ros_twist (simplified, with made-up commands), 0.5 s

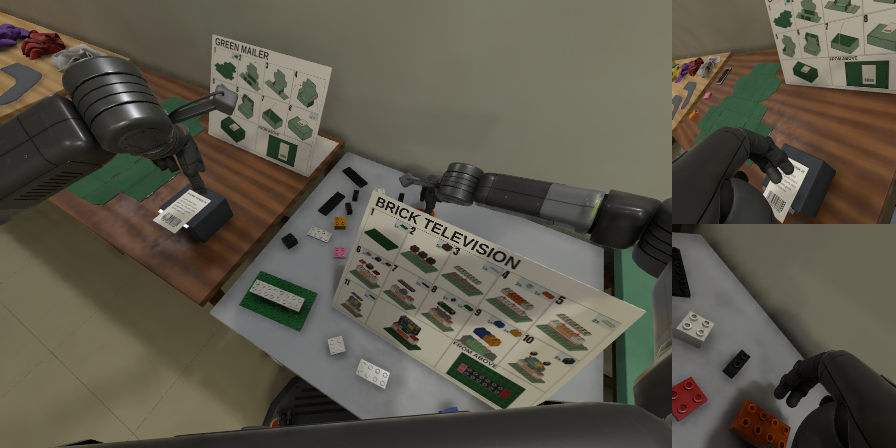R 549 -291 52, 0 0 -100, 96 -26 0, 44, tips 15 17 124, 24 76 125, 6 76 125, -10 40 66, -21 39 60. L 460 220 283, 0 0 -100, -92 -38 0, 45, tips 15 -17 124, 24 -77 126, 6 -76 125, -10 -40 67, -22 -39 60. Base. Camera 87 -5 634, 58 -4 -81, -7 -100 0

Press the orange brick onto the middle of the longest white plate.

right_twist: {linear: {x: -0.001, y: 0.001, z: -0.068}, angular: {x: 0.00, y: 0.02, z: 0.02}}
right_gripper: {position: 0.035}
right_thumb: {thumb_x: 0.001, thumb_y: 0.012, thumb_z: 0.000}
right_index: {index_x: 0.000, index_y: -0.011, index_z: 0.000}
right_middle: {middle_x: -0.001, middle_y: -0.012, middle_z: 0.000}
right_ring: {ring_x: 0.000, ring_y: 0.000, ring_z: 0.000}
right_little: {little_x: 0.000, little_y: 0.000, little_z: 0.000}
left_twist: {linear: {x: 0.000, y: 0.000, z: 0.000}, angular: {x: 0.00, y: 0.00, z: 0.00}}
left_gripper: {position: 0.045}
left_thumb: {thumb_x: 0.000, thumb_y: 0.000, thumb_z: 0.000}
left_index: {index_x: 0.000, index_y: 0.000, index_z: 0.000}
left_middle: {middle_x: 0.000, middle_y: 0.000, middle_z: 0.000}
left_ring: {ring_x: 0.000, ring_y: 0.000, ring_z: 0.000}
left_little: {little_x: 0.000, little_y: 0.000, little_z: 0.000}
cmd_vel: {linear: {x: 0.000, y: 0.000}, angular: {z: 0.000}}
